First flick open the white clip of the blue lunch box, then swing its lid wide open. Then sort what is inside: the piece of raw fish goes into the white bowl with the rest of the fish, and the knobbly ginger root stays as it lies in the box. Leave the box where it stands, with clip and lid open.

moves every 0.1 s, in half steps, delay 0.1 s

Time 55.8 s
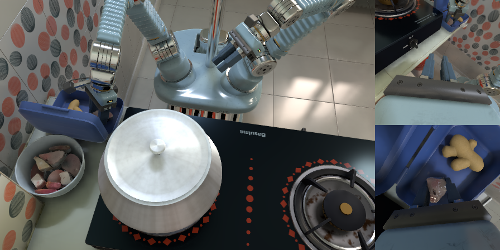C558 R435697375473594479439500579041e455650467 L525665400425554463456500590020e627657470

R501448501
R501452501
R501460501
R501476501
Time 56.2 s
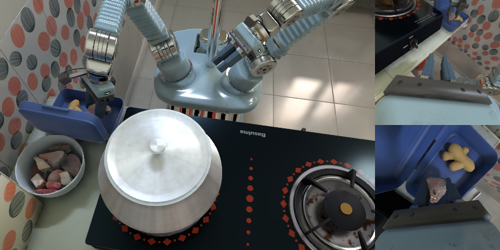C558 R435687375473594479439500579041e456650465 L525665400425554463456500590020e627657470

hold
hold
hold
R500480494492510503500
R498464487486518506500
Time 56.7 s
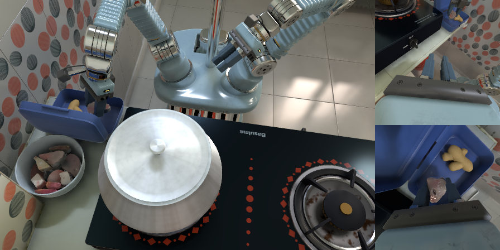C558 R435686375473594479439500579041e456650464 L525665400425554463456500590020e627657470

R502450483479524508500
R502446483475528510500
R505444483474528511500
R506446484475528510500
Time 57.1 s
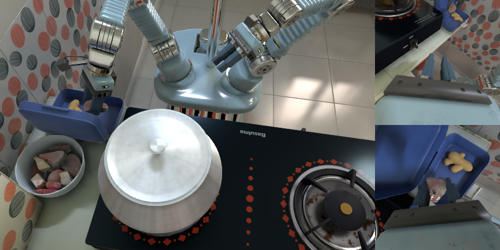C558 R435677371464589472452508587041e458650464 L525665400425554463456500590020e627657470

R509446484474528509500
R508446485472526507500
R508444485471524506500
R506444484469524505500
